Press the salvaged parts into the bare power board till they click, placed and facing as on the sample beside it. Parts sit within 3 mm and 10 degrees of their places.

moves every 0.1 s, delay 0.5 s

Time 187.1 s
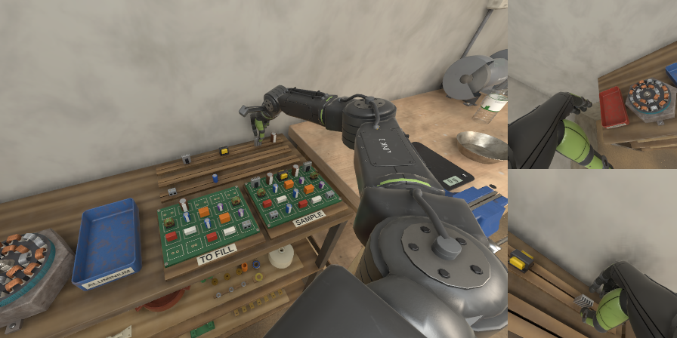C545 R505629428500600500460500591015t515525624i515567625m506543574r490540566l478540559e559564345 L362557248500600501567500425096t515512623i521394624m504394625r487393622l472396602e402519157 E458543

Rt500503500i501495500
Ri501495500
R500495499t500503500i501495500
R500490498t500503501i501495500
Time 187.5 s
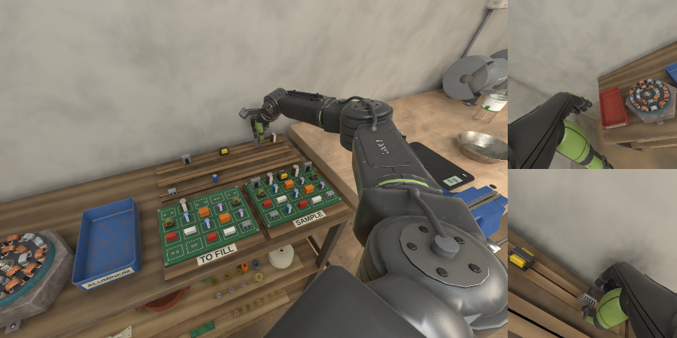C545 R505631428500600499460500591010t515528624i515563625m506544574r490540566l478540559e558565345 L362557248500600501567500425096t515512623i521394624m504394625r487393622l472396602e402519157 E458543

R500485495500496500500t500503501i500496500
R499483492500490500500t500503499i500495498
R496488485500480500500t501509497i502490496m500500497r500500497l501500498
R493495478500471500500t501514495i502486494
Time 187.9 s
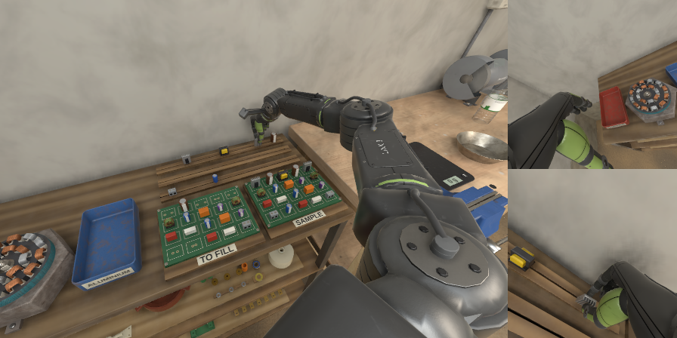C545 R505631428500600500459500591004t515531624i516557626m506544574r490540566l478540559e558565345 L362557248500600501567500425096t515512623i521394624m504394625r487393622l472396602e402519157 E458543

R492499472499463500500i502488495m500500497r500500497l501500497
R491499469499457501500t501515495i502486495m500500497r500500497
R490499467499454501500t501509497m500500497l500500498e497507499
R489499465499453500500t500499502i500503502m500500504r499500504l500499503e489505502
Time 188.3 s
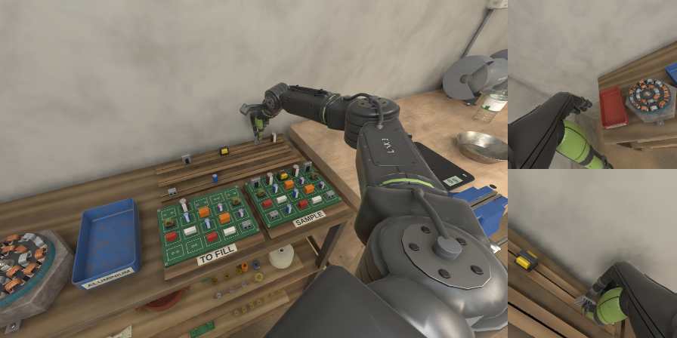C545 R505626426500600500453500588002t515532625i516555626m506544574r490540566l478540559e561564345 L362557248500600501567500425096t515512623i521394624m504394625r487393622l472396602e402519157 E458543

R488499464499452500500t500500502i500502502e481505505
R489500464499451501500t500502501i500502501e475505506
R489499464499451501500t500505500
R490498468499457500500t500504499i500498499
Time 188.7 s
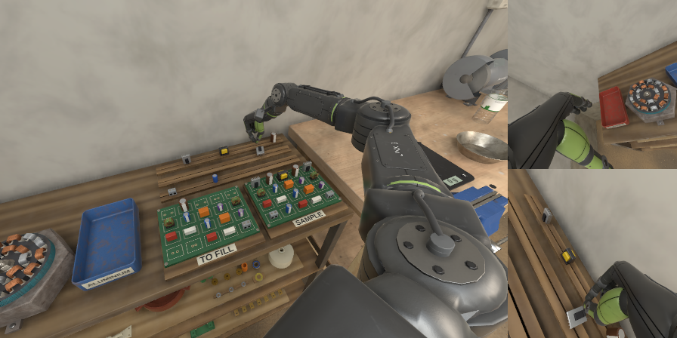C545 R501625415500600499415500553000t515538623i517548624m506544571r491540563l479540556e565566343 L362557248500600501567500425096t515512623i521394624m504394625r487393622l472396602e402519157 E458543

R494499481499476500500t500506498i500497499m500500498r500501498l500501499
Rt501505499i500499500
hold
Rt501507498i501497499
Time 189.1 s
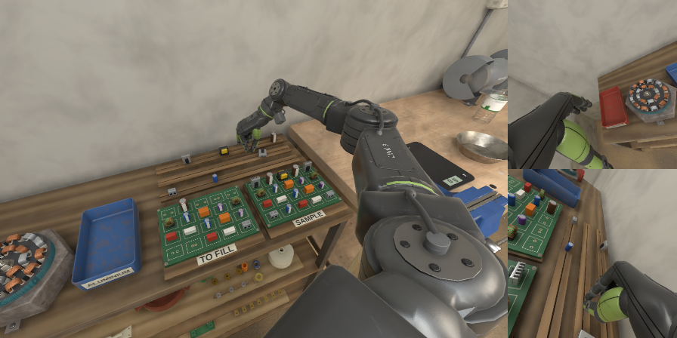C545 R497625401500600499401500486000t515537625i517550625m506544574r490540566l479539559e559568345 L362557248500600501567500425096t515512623i521394624m504394625r487393622l472396602e402519157 E458543

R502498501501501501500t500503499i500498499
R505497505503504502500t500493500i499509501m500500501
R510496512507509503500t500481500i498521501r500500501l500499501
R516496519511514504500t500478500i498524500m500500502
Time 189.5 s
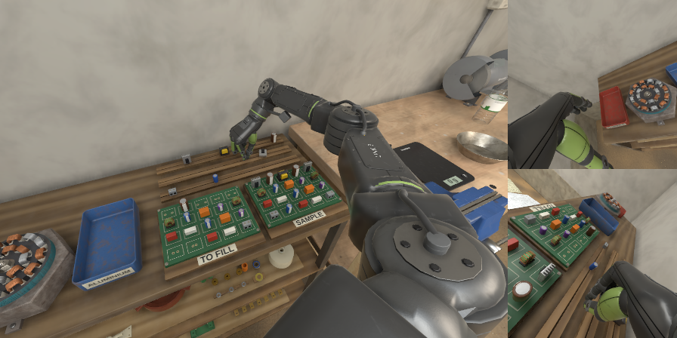C545 R494625392499600499414499449000t515538625i517550625m506544573r490541565l479539559e552569346 L362557248500600501567500425096t515512623i521394624m504394625r487393622l472396602e402519157 E458543

R521497524514517505500t500484500i499517499
R522498526516518505500r500500501
R521500527517518504500
R519502526516518503500
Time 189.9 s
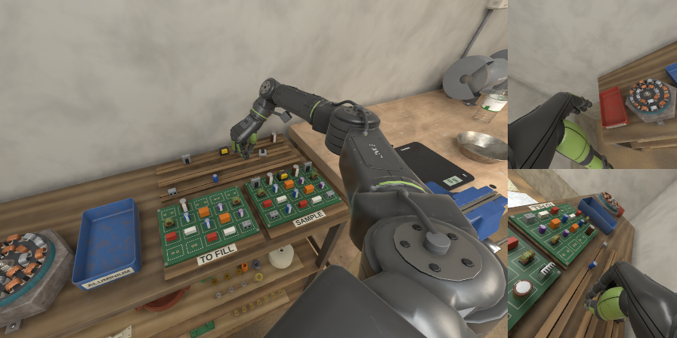C545 R495624394498600501413499451000t515539624i517553626m506544573r490541565l479540558e554569346 L362557248500600501567500425096t515512623i521394624m504394625r487393622l472396602e402519157 E458543

R516506521513515502500
R511510514510511501500
R506514507506506501500
R502515502
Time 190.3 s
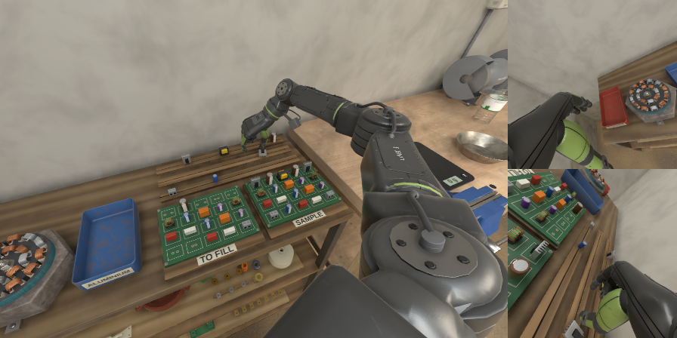C545 R502624404494598521404500473026t515518625i515576625m506544574r490541566l478539559e567568342 L362557248500600501567500425096t515512623i521394624m504394625r487393622l472396602e402519157 E458543

R501512500501500500500
R500507499
R500503498e499498501
hold
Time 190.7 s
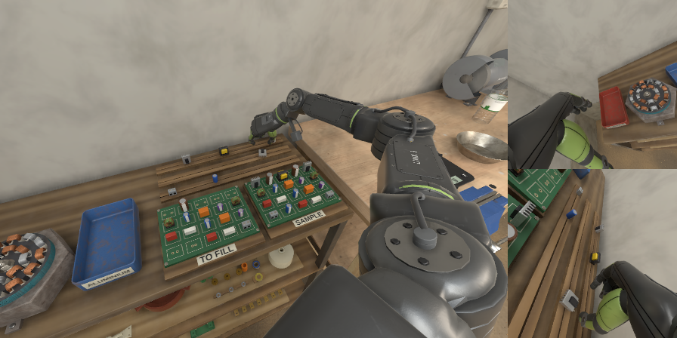C545 R509626415498592540400500495027t515517625i515576625m506544575r490541566l478539559e575569339 L362557248500600501567500425096t515512623i521394624m504394625r487393622l472396602e401519157 E458543

hold
hold
R501503499
R502506499501500501500
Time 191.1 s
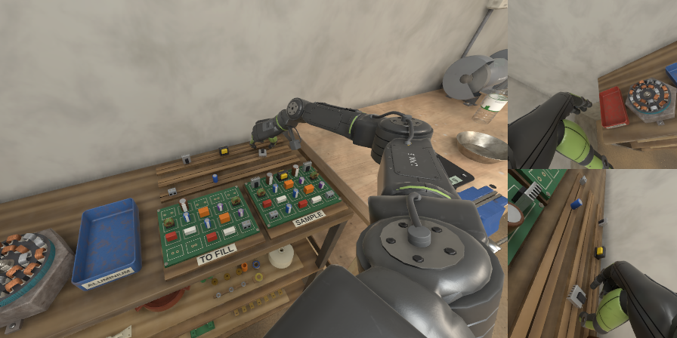C545 R509632416498591542400499497027t515517625i515576625m506544575r490541566l478539559e575571339 L362557248500600501567500425096t515512623i521394624m504394625r487393622l472396602e402519157 E458543

R502507499
R501506499500500501500
R500504499
R500502499
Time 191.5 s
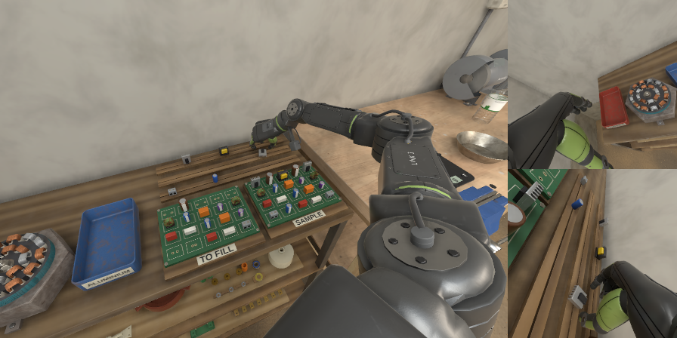C545 R509632415498591542400499497027t515517625i515576625m506544575r490541566l478539559e575570339 L362557248500600501567500425096t515512623i521394624m504394625r487393622l472396602e402519157 E458543

hold
hold
hold
Rt500507500i500495500
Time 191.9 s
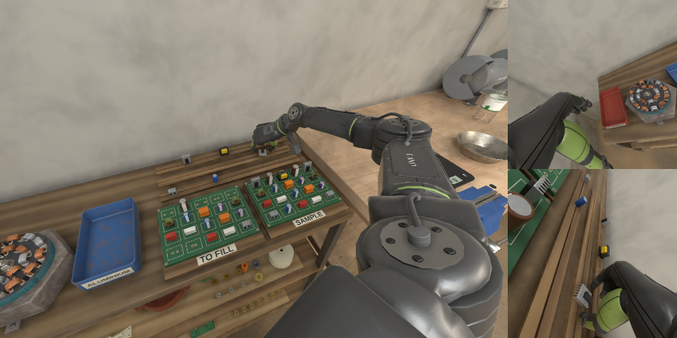C545 R510636415497591542400498497027t515517625i515576625m506544575r490541566l478539559e575571339 L362557248500600501567500425096t515512623i521394624m504394625r487393622l472396602e402519157 E458543

hold
Ri500495500
Rt500506500i500495500
Rt501506500i500495500
Rt501506499i500495500
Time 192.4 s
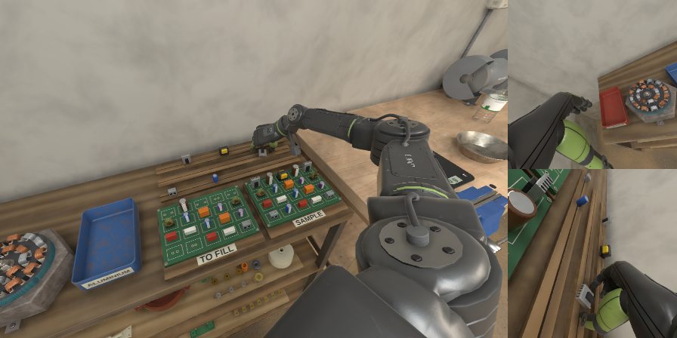C545 R510636415497591542400498497027t515517625i515576625m506544575r490541566l478539559e575572339 L362557248500600501567500425096t515512623i521394624m504394625r487393622l472396602e402519157 E458543

Rt500508499i500495500
Ri500495500
Rt500503499i500498499
Rt501508498i501494498m500500499r500500499l501501499
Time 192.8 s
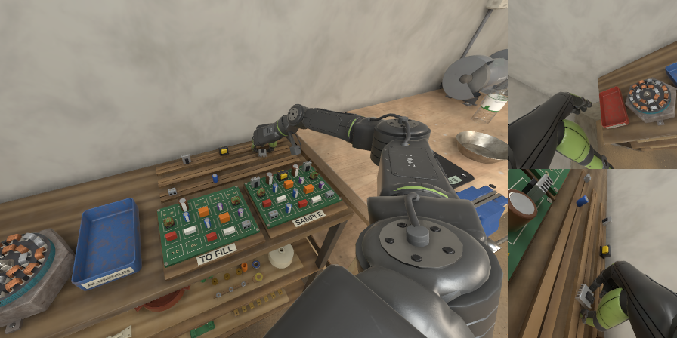C545 R510636416497591542400498497019t515523625i515570625m506544575r490541566l478539559e575572339 L362557248500600501567500425096t515512623i521394624m504394625r487393622l472396602e401519157 E458543

Rt501514496i501489496m500500497r500500497l501501497
Rt502517495i502487496
Rt502516496m500500497r500500497
Rt502515496m500500497r500500497l501500498
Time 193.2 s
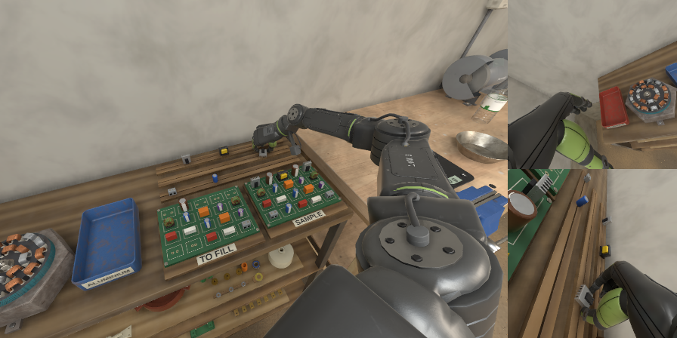C545 R510636416497591542400498497014t515525625i515566626m506544575r490541566l478539559e574572339 L362557248500600501567500425096t515512623i521394624m504394625r487393622l472396602e401519157 E458543

Rm500500497l501501498
Rm500500497r500500497l500500498
Rm500500497l500500498
Rm500500497r500501497l500500498
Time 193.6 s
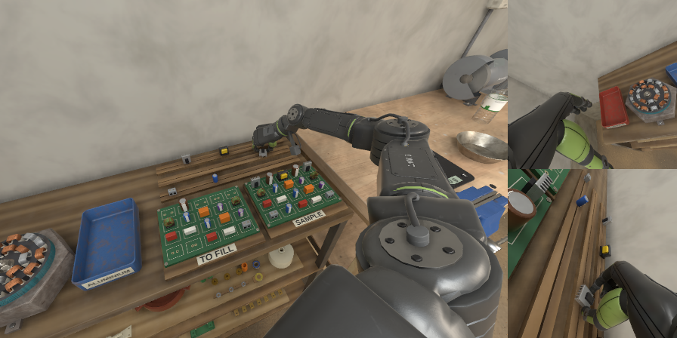C545 R510636416497591542400498497012t514527624i515565625m507544572r490541563l479540557e574572339 L362557248500600501567500425096t515512623i521394624m504394625r487393622l472396602e402519157 E458543

hold
Rm500500497r500501497l500501498
R501497499500502500500
R501493499500505500500
R501489499500511500500m500501498r500501499l500501499
R500488499501517500500
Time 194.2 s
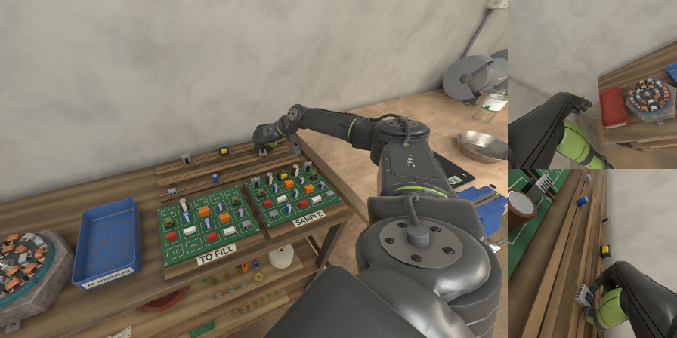C545 R510636415497591542400498497012t514527624i515565625m507544566r490541559l479540553e575572339 L362557248500600501567500425096t515512623i521394624m504394625r487393622l472396602e402519157 E458543

R500491498501521499500
R501494498500523500500
R500497499500524500500
R501499499500527500500
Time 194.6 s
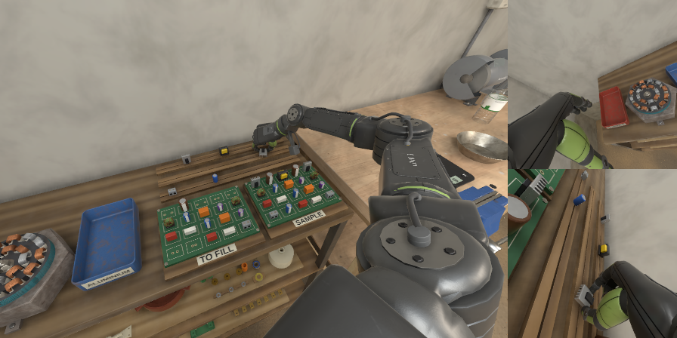C545 R510635415499591542400498502012t515527624i515565625m507544564r490541557l478541551e575571339 L362557248500600501567500425096t515512623i521394624m504394625r487393622l472396602e402519157 E458543

R501499499500531500500
R502498500500533500500
R502498501501533500500
R502501500501530500500
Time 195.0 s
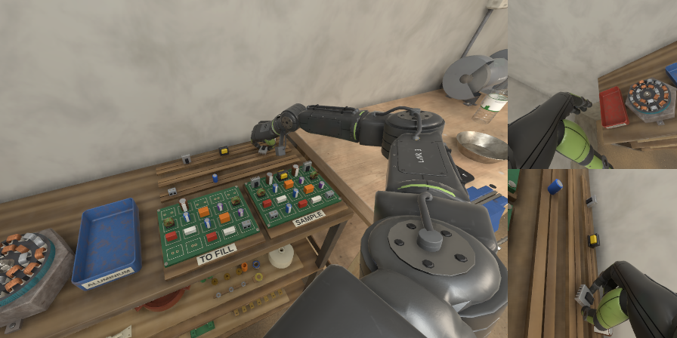C545 R511632415513591540405499533013t515527624i515565625m507545562r490542556l478542551e578567338 L362557248500600501567500425096t515512623i521394624m504394625r487393622l472396602e402519157 E458543

R502503499500526500500
R502504499500519500500
R501504500500512500500
R501502499500506500500
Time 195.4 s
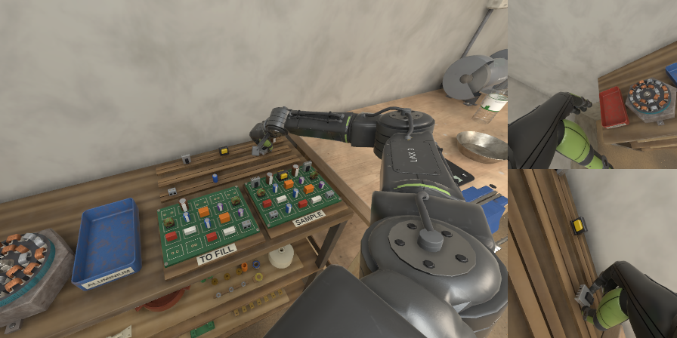C545 R512633415530591530429500571013t515527624i515565625m507545562r490542556l478542551e575567339 L362557248500600501567500425096t515512623i521394624m504394625r487393622l472396602e402519157 E458543

R501500499
hold
Rt503515496r499501500
hold
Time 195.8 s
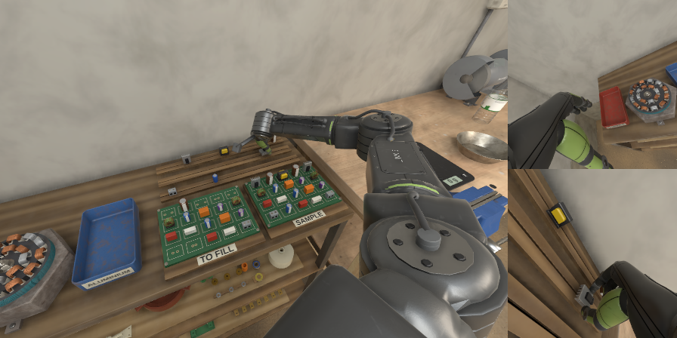C545 R513634414538591518457500590013t515527624i515565625m507545562r490542556l478542551e568570342 L362557248500600501567500425096t515512623i521394624m504394625r487393622l472396602e402519157 E458543

R500500499501499501500
R500501499502497502500
R500502500501497502500
R501502500
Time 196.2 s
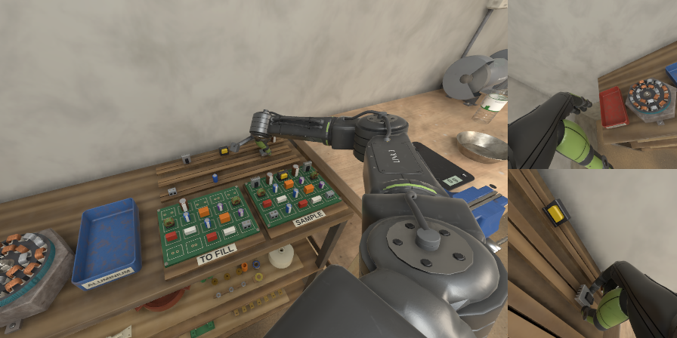C545 R513635414539591517460500591013t515527624i515565625m507545562r490542556l478542551e566571342 L362557248500600501567500425096t515512623i521394624m504394625r487393622l472396602e402519157 E458543

R501502499500500501500
R500501499
R500500499
hold
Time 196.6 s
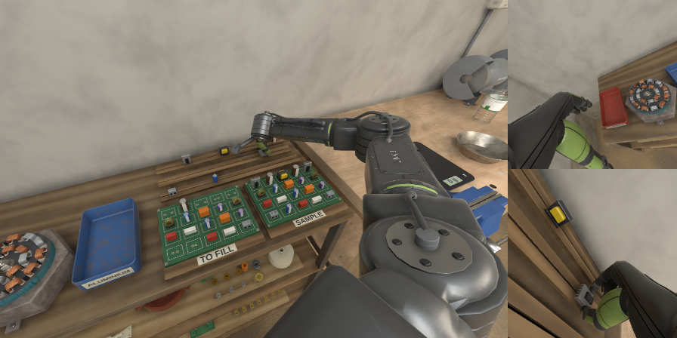C545 R513636414537591519457498590013t516527624i515565625m507545562r489543556l478542551e567571342 L362557248500600501567500425096t515512623i521394624m504394625r487393622l472396602e402519157 E458543

hold
Rt501509498i501492498
Rt500501500i500499500
Rt500498500i500502500
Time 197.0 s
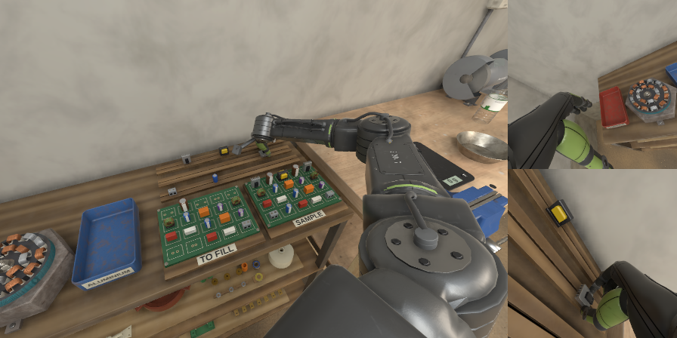C545 R513637415536591519457498590013t516527624i515565625m507545562r489543556l478542551e568572342 L362557248500600501567500425096t515512623i521394624m504394625r487393622l472396602e402519157 E458543

Rt500496500i500503500
Rt500492500i500508500m500499502r500499501l500499501
Rt500492500i500509500m500499506r500500503
Rm500498507r500498506l501498505
R501498499m500499507r500499504l501499504
Rm499500506r501497504l501499506
Rr501498503
Rr500499503l500499504
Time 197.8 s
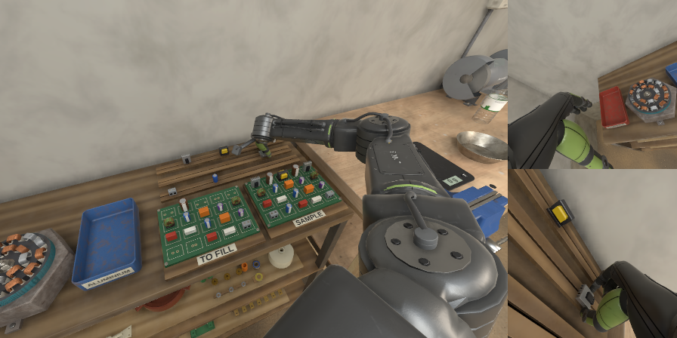C545 R513637414536591519457498590019t515523624i515569625m507545563r490543556l478542551e567572342 L362557248500600501567500425096t515512623i521394624m504394625r487393622l472396602e402519157 E458543

Rm500500501l500500502
Rr500500502
Rr500501501
R500498499r500501501
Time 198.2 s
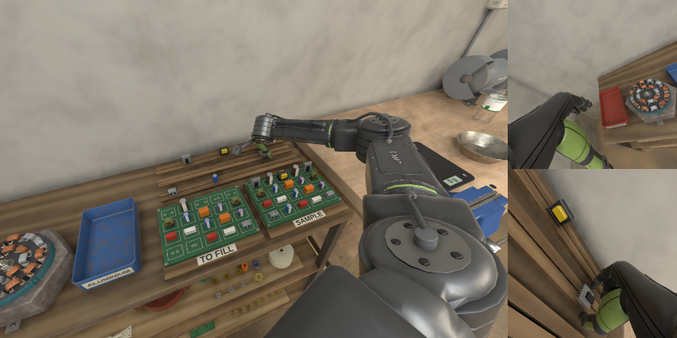C545 R513637414536591519457498590027t515517624i515576625m507543572r490541562l478540556e568572342 L362557248500600501567500425096t515512623i521394624m504394625r487393622l472396602e402519157 E458543

R500496499
R500493499501500499500
R499490499502500495500
R497489498504501491500
R494491496506501486500
R492495495507501482500
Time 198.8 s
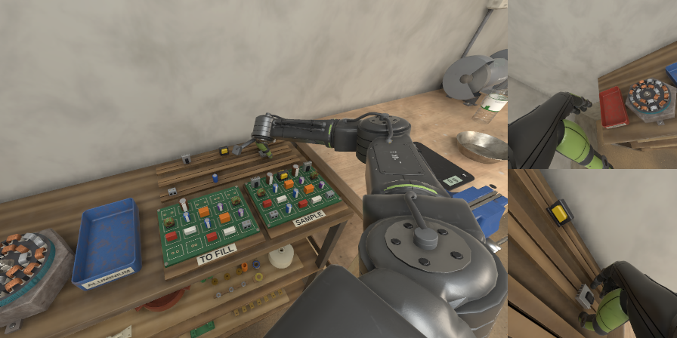C545 R513637414536591519457498590028t515517624i515576625m506543574r490540566l478539560e568572342 L362557248500600501567500425096t515512623i521394624m504394625r487393622l472396602e402519157 E458543

R492499495507501480500
R493501496507501481500
R495501497506501486500
R498501497504501491500
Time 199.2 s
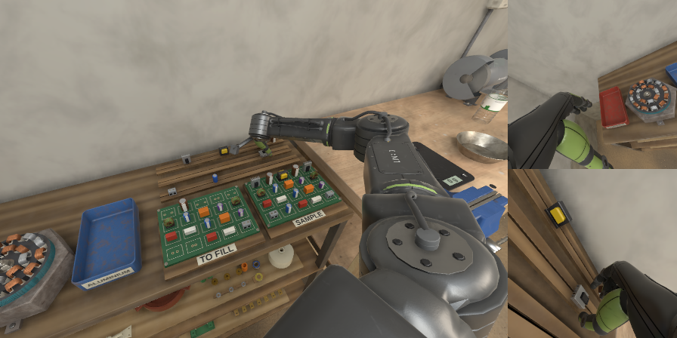C545 R513633414542588522457498590028t515517624i515576625m506543574r490540566l478539560e566571342 L362557248500600501567500425096t515512623i521394624m504394625r487393622l472396602e402519157 E458543

R500500498
hold
hold
hold
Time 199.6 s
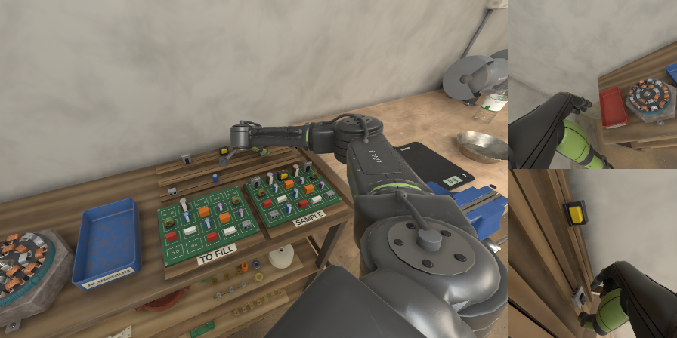C545 R511632413564571529458500591028t515517624i515576625m506543574r490540566l478539560e556574345 L362557248500600501567500425096t515512623i521394624m504394625r487393622l472396602e402519157 E458543

R500505500501501500500
R500510501502502500500
R500511500
R501508499
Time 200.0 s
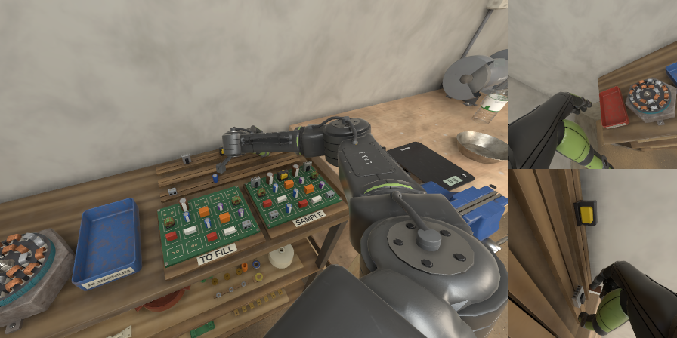C545 R510632413570564531459500591028t515517624i515576625m506543574r490540566l478539560e552575345 L362557248500600501567500425096t515512623i521394624m504394625r487393622l472396602e402519157 E458543

R501504499
R501502500
hold
hold
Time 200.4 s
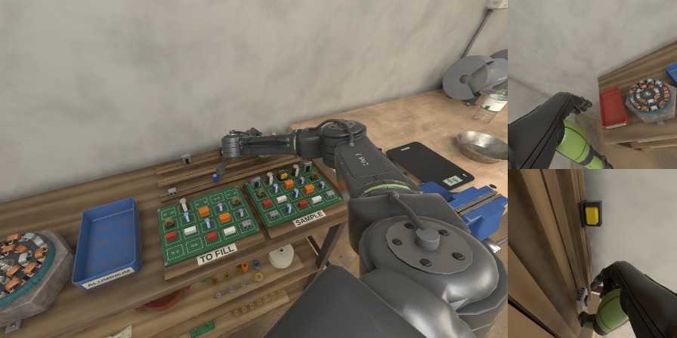C545 R510635413571564531461499592028t515517624i515576625m506543574r490540566l478539560e550576345 L362557248500600501567500425096t515512623i521394624m504394625r487393622l472396602e402519157 E458543

hold
hold
R501499499
R502499499
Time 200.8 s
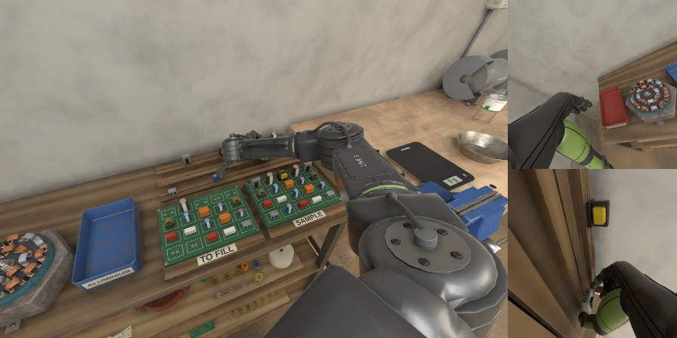C545 R510638413571564531461499592028t515517624i515576625m506543574r490540566l478539560e550578345 L362557248500600501567500425096t515512623i521394624m504394625r487393622l472396602e402519157 E458543

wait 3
Rt500505500i500496500
hold
Ri500496500
Rt500504500i500496500
Ri500496500
Rt500503500i500496500
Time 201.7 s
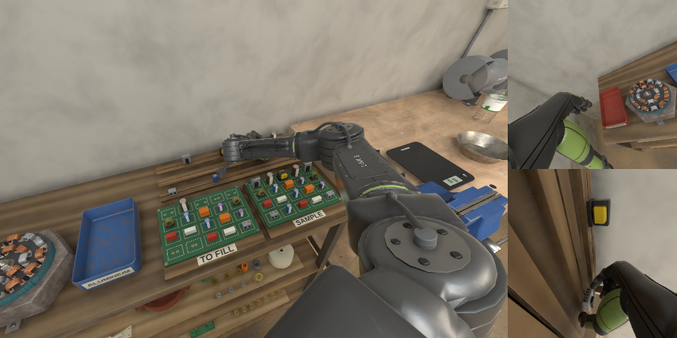C545 R510638413571564531461499592028t515517624i515576625m506543574r490540566l478539560e550578345 L362557248500600501567500425096t515512623i521394624m504394625r487393622l472396602e402519157 E458543

Rt500504500i500496500
Ri500496500
Rt500504500i500496500
Rt500504500i500496500
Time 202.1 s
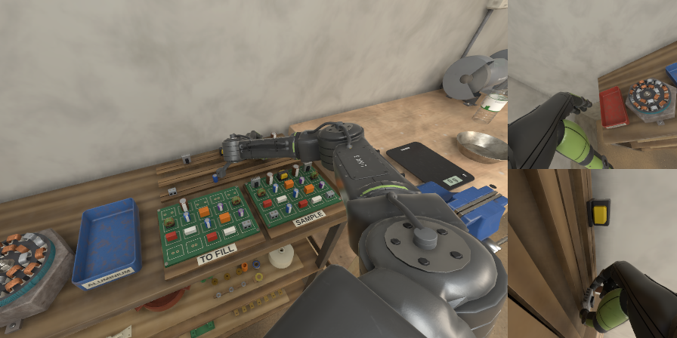C545 R510638413571564531461499592020t515523624i515571625m506543574r490540566l478539560e550578345 L362557248500600501567500425096t515512623i521394624m504394625r487393622l472396602e402519157 E458543

Rt500502499i500498499
Rt501508498i501493498m500500498r500500498l501500498
Rt501513496i501488496m500500497r500500497
Rt501514496i501487496m500500497l501500497
